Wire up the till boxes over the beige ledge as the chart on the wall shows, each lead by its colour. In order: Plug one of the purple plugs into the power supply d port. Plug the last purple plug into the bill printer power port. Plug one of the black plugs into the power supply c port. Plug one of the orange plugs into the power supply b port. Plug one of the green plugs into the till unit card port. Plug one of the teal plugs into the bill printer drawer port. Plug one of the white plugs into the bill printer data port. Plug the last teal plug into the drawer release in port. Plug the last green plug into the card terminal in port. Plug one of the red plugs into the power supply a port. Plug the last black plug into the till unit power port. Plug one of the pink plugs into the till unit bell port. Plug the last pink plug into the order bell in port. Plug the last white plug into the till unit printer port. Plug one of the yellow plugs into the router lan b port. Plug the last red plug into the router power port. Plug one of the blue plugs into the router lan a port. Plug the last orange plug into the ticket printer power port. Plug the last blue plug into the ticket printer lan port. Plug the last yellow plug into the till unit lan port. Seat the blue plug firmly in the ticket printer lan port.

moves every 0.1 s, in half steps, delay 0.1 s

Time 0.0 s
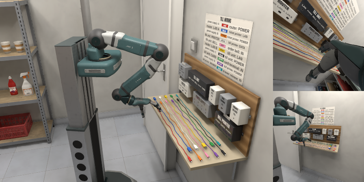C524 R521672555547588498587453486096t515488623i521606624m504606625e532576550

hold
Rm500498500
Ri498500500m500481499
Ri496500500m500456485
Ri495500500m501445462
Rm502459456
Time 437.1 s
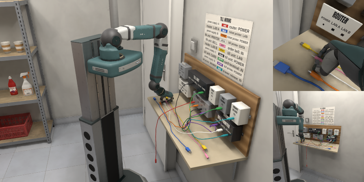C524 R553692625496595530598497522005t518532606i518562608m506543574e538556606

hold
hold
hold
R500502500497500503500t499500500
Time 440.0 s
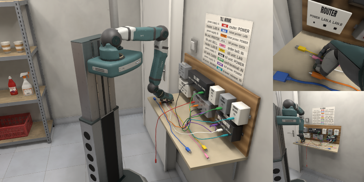C524 R553692624498589545600500503000t518535606i519556607m506544568e539560605

R499498498t502515492i503486492m500500497
R499482498t502513493i502488493m500500497
R499462498501502502500t501509495i500491495m500500497
R501446488504512509500t500506497i501494497m500500497
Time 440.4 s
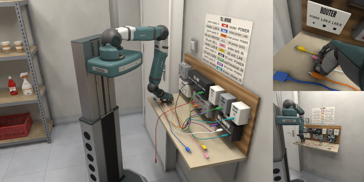C524 R553690624498589545600500503000t518536606i519556607m506544565e539556605

R502438479505520517500m500501498
R503438472507526521500
R504442470508528523500t501508496i501492496
R503446468507530521500t501507497i501494497
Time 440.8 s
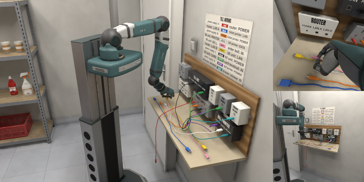C524 R554678620495587549599511490000t517536606i519556608m506545563e540544602

R504444465507530521500
R506440464505530522500
R508438464504530520500t501508496i502492495
R509438461506532519500
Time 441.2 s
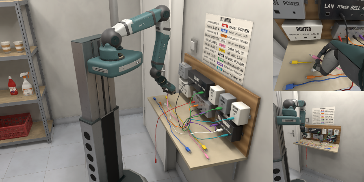C524 R554666613493583555591527469000t517536606i519556608m506545563e539528595

R509440461505532517500t501509495
R512442462505532517500t501511494i501490494
R513444459505532517500t502512493i502489493
R516450458504532518500t502514492i503487492
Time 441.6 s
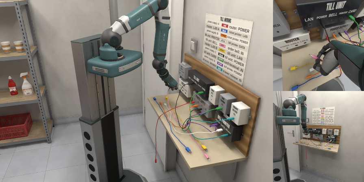C524 R557653606496580560577541450000t517536606i519556608m506545563e534512586

R520458456505532515500t502515492i503486491
R523466453505534515500
R526472451504534514500t501511494i502489493
R531482451504534514500t501506497i501493496m500500499
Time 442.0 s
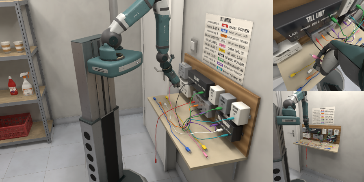C524 R561643596502578563557551435000t518537606i519556608m506545563e529501578

R533490450504534514500
R535498456504534514500
R538506461505534515500
R542518471503532516500
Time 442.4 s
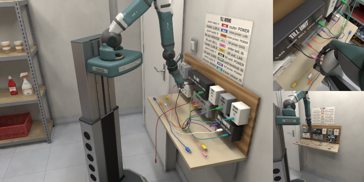C524 R568640587511577563533557425000t518536606i519556608m506545562e529499571

R550524480503528516500
R551518493502518510500t501508496i501492496m500500501
R547508501502508504500t501507496i501493496
R528502503t501507497
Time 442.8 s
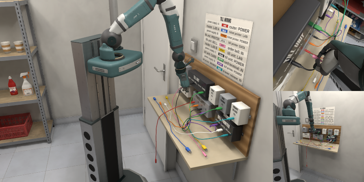C524 R580644583515577562511562422000t518536606i519556608m506545562e534505569

hold
hold
hold
R509498500499492498500
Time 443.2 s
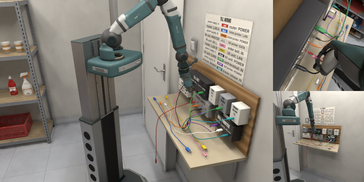C524 R582645584516577562510562422000t518536606i519556608m506545563e535505569

R516496502497486497500
R516496502497490499500
R512498501499496498500
R509500500
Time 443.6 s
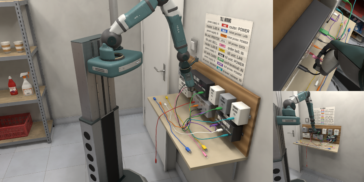C524 R584644584512577562516560422000t518536606i519556608m506545563e535506569

R507500501
R507500501
R507500501
hold
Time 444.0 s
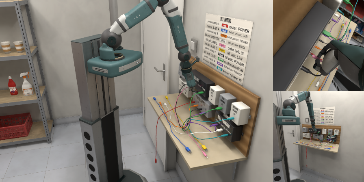C524 R586644584512577562517560422000t518536606i519556608m506545563e535506569

Rt501508496i502492495
Rt501510495i502490494
Rt502511494i503489493
Rt502515492i503486491
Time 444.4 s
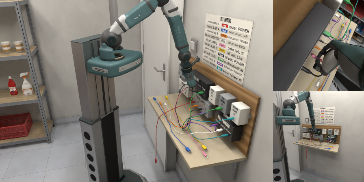C524 R586644584513577562517560422000t518536606i519556608m506545563e535507569

Rt503520487i504482486
R504500500i504481486
R507500501t503521487
R510498502i504480486
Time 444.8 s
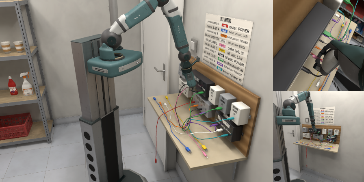C524 R586644584512577562517560422000t517537606i519556608m506545563e536507569

R512498501
R512500501
R512500501
R514500502
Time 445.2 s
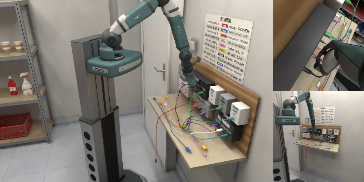C524 R588644585512577562517560422000t517538606i519556608m506545563e536507569

R515500504
R517498503
R519498504
R522498505
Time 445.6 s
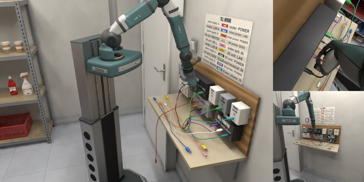C524 R588644585512577562516560422000t516538606i519556608m506545563e536508569

R524500505
R522500505500498500500
R522498505
R524500505
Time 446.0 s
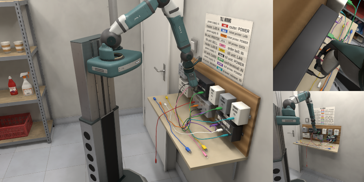C524 R589644585512577562516560422000t515538606i519556608m506545563e537508569

R524500505
hold
hold
R514500502
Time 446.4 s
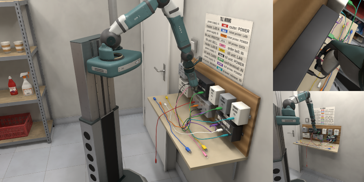C524 R590644585512577562516560422000t514538606i519556608m506545563e537508569

R507500501
R500500500500500500500
R496500500
R496500500
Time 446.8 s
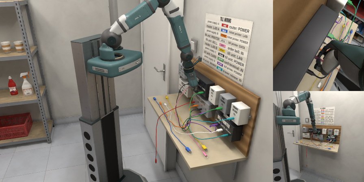C524 R589644585512577562516560422000t515538606i519556608m506545563e536508569

R496500500t504519488i504481487
Rt503515491i503485490m500500499
Rt502511494i502488493m500501498
Rt502509495i502491494m500500499
Rt500503498i500496498m500500501
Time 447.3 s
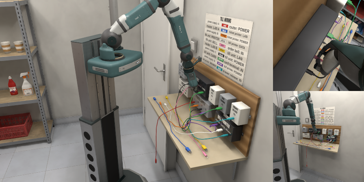C524 R589644585512577562516560422000t516537606i520556609m506546561e536508569

Rt499499500i499500500
Rt499497500i499503500
Rt500495501i500505500
Rt501492501i499508499m500499505
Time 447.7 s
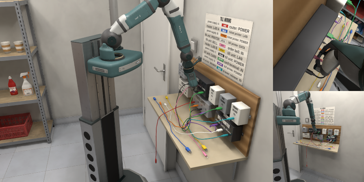C524 R589644585512577562516560422002t516535606i519558609m506545563e536507569

Rm500499506
Rt501498499i499503499m500500506
Rt501501499m500500506
Ri500499500m500499505
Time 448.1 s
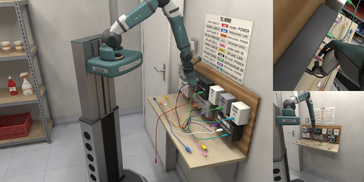C524 R589644585512577562516560422011t517529606i518565607m506545570e536508569

R499498498m500499504
R488488488
R471480474500502500500
R445482461499500498500
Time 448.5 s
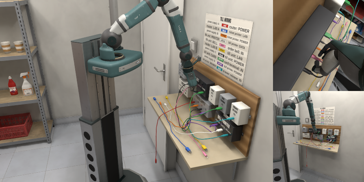C524 R587643583512577562516560422009t518530606i518564608m506543574e535506568

R422490453498494495500
R411500452495490493500
R409506453495488493500
R411512448492486492500
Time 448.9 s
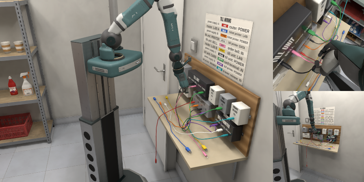C524 R570641573513578561522558421009t518530606i518564608m506543574e531500563

R415518441491484491500
R428524431486482489500
R445528421484478488500
R471532419479476487500
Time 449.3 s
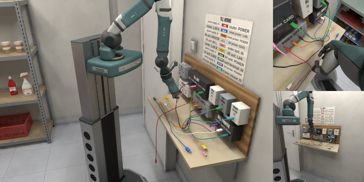C524 R554646560512582556537549421009t518530606i518564608m506543574e531500554

R491532421477474488500
R505532423475474489500
R511530427474474492500
R513528431475474493500
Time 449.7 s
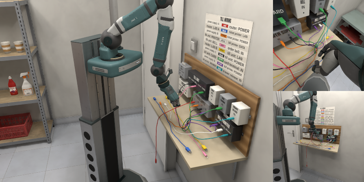C524 R552653543509590543556532423009t518530606i518564608m506543574e535509541

R512528433473474494500
R513528435473474494500
R511528436472476497500
R512526438472476497500
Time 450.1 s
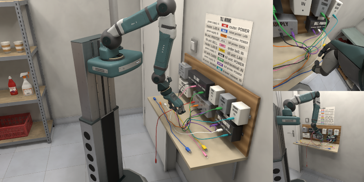C524 R556659529506596527571515431009t518530606i518564608m506543574e537516530

R511524441473476499500
R512524442471476500500
R512524442472476501500
R510524443472476501500
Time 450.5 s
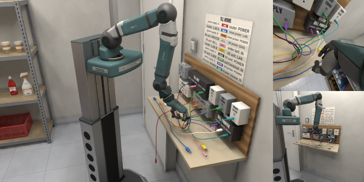C524 R558665516504600507583501444009t518530606i518564608m506543574e537523522

R511524445470476502500
R511524445470478502500
R511524447471478504500
R511524447471478504500
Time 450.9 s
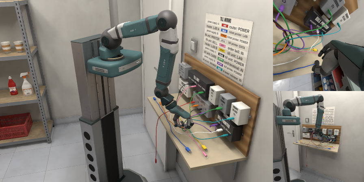C524 R561670503502599486591493460009t518530606i518564608m506543574e537531516

R512522449471478504500
R513522450470478507500
R516522453470478507500
R521520458472478506500
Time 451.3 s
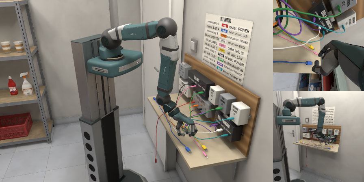C524 R565675490502593463597490480009t518530606i518564608m506543574e536540511

R524518461472478506500
R529518463472478506500
R536518467473478508500
R544516472473476508500
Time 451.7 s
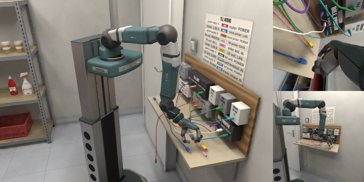C524 R570679482505585447600492496009t518530606i518564608m506543574e536545510

R549514478472476506500
R553514481472476506500
R552512484476478506500
R534508492486488504500
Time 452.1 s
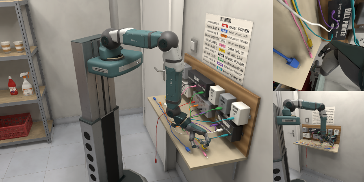C524 R582682476512571431599499516009t518530606i518564608m506543574e538554512

hold
hold
R500498500500500500500
hold
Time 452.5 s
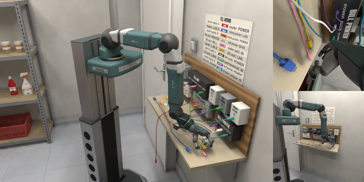C524 R584682476513570430598500518009t518530606i518564608m506543574e539555512

R500502500
R501516502
R502530504
R502534504500498500500
R501530502
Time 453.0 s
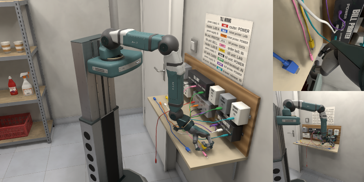C524 R584685476513570430598500518009t518530606i518564608m506543574e539558512

R498524501
R500516500499500498500
R500510500
R500504500500500500500
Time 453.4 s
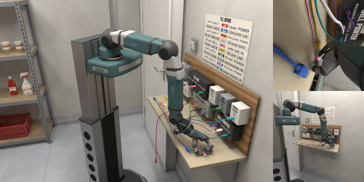C524 R584691476513569429598500519009t518530606i518564608m506543574e539564512

hold
hold
Rt500504500i500495500
hold
R500500500
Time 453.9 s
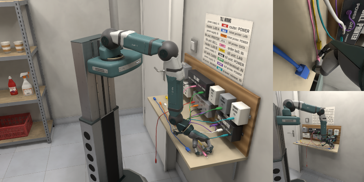C524 R584691476513569429598500519006t517532606i518562608m506543574e539564512

Rt500502500i500495500
Rt500502500i501495500
Rt500498500i501495500
Rt500498500i500499500
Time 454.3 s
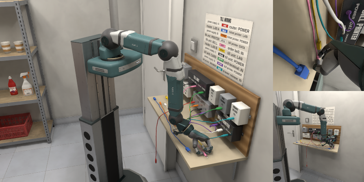C524 R584691476514569429598500519001t517534606i518558608m506543574e539564512

Rt500501499i500498498m500500499
Rm500500497
Ri500498499
Rm500500497
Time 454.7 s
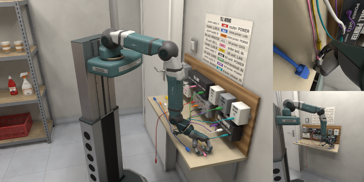C524 R584691476513569429598500519001t517534606i519557607m506544572e539564512

Rm500500497
R500502500507504501500t500501500
R500502500519512503500
R499500498528516503500
